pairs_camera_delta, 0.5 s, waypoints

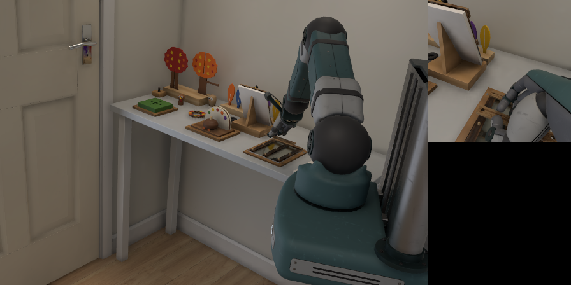R 200 -19 1726, -52 65 56, 62 -16 77, 2, tips 18 34 106, 18 58 108, 7 44 68. Base. Camera 681, 9 -92 -39

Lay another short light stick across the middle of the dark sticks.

position x=+1 y=+0 z=-1 rotation rx=+0.0 ry=+0.0 rz=+0.1 grip=-2 thumb thumb_x=+1 thumb_y=+3 thumb_z=-2 index index_x=+1 index_y=-4 index_z=-2 middle middle_x=+0 middle_y=+0 middle_z=+0 | base forward=+5 left=+0 turn_left=+0.1
